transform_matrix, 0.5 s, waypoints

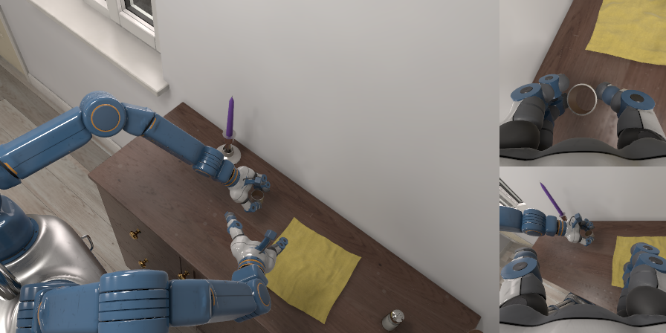R 481 -282 291, 68 59 -45, 44 -81 -39, 115, tips 0 -72 116, 15 70 117, -15 70 117. L 652 -135 95, 50 -49 -72, -81 -56 -18, 33, tips 0 29 115, 15 -26 117, -16 -28 118. Camera 85 -583 1286, 43 38 -82, 74 -67 8
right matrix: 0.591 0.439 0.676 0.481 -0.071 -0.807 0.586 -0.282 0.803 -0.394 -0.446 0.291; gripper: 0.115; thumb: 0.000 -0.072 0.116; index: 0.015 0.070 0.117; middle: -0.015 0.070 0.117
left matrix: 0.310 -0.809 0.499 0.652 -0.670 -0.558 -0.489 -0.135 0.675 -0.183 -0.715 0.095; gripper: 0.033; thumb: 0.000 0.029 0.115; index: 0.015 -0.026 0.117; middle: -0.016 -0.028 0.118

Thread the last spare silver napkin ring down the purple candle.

right matrix: 0.591 0.439 0.677 0.480 -0.071 -0.807 0.586 -0.282 0.804 -0.394 -0.446 0.291
left matrix: 0.445 -0.674 0.590 0.669 -0.596 -0.715 -0.367 -0.084 0.668 -0.188 -0.720 0.208; gripper: 0.018; thumb: 0.000 0.026 0.114; middle: -0.016 -0.023 0.116
